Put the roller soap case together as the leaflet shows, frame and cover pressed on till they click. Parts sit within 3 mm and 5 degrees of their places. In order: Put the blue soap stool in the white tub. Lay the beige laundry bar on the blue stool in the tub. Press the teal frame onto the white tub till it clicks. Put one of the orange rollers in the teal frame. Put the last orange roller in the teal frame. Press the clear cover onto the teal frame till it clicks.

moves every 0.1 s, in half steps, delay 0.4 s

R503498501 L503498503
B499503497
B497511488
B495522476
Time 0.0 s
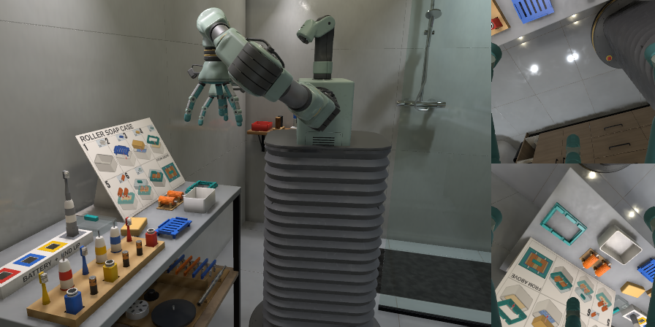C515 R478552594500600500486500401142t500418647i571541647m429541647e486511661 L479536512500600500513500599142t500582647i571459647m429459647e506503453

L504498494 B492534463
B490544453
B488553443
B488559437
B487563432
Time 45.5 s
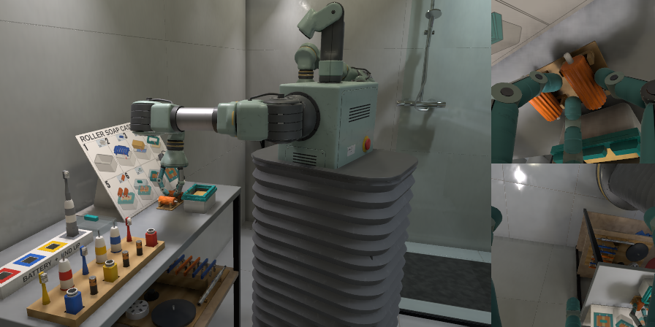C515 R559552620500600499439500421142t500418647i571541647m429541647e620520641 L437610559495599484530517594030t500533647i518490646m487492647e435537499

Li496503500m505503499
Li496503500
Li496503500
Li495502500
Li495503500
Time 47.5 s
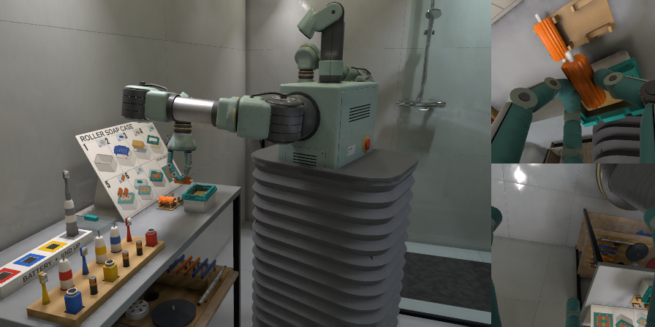C515 R559552620500600499439500421142t500418647i571541647m429541647e620520641 L447593548495599484525517595014t500532646i507496646m495496647e433526489

hold
hold
hold
L501512497499498503500
L501524497500498506500
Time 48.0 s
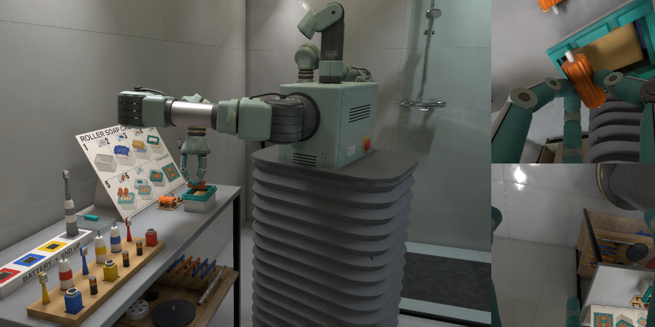C515 R559552620500600499439500421142t500418647i571541647m429541647e619520641 L459594539496599483523517596014t500532646i507496646m495496647e432529485

L504534499
L501532497
L501520497
hold
hold
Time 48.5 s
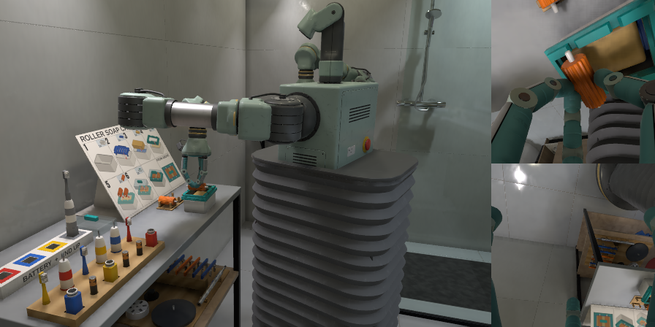C515 R559552620500600499439500421142t500418647i571541647m429541647e619520641 L459596539495598483522518596014t500532646i507496646m495496647e432530486

hold
L501498497t500494498i492504495m509506494
L501498497500498500500t500498499i497502498m503502498
Lt500501500i501500500m499500500
L499496498t500502500i502499500m498499500
L499492498t500503500i503498500m497498500
L499488498t500509500i512492500m488493500
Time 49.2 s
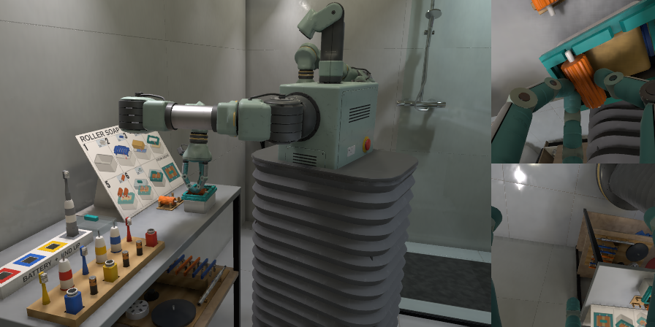C515 R559552620500600499439500421142t500418647i571541647m429541647e619520641 L459600539493598483521518596015t500532646i507496646m495496647e432532486

L501482497t500509500i519488500m478488500
L501478497t500505500
L501472497t500499500
L499468498t500495500m495497500
L489460500500502500500t500494500
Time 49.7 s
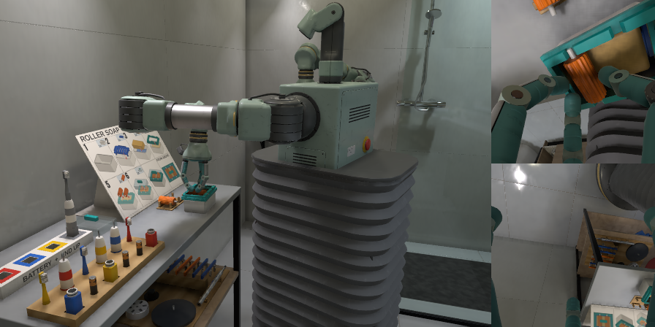C515 R559552620500600499439500421142t500418647i571541647m429541647e619520641 L459599539494598483521518596031t500539646i515492646m488492647e432532486

L474454504500504500500t500493500
L442454512499506498500
L417462517499508498500
L401488521500508496500
L401516521501508497500
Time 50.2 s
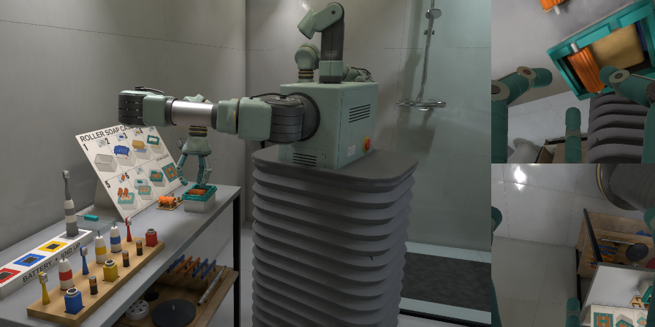C515 R559552620500600499439500421142t500418647i571541647m429541647e619520641 L459593539494598483521518596052t500537646i528484646m472484647e432529486

L412544517501508497500
L426562514
L446560510500504500500
L462550506500504500500
L480530504
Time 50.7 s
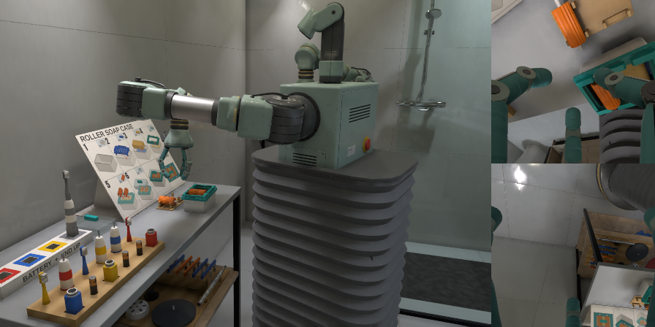C515 R558552620500600499439500421142t500418647i571541647m429541647e619520641 L442590543495598483526518595050t500533646i528484646m472484647e432523484

hold
hold
hold
hold
L500512496t500506500i506497500m494497500
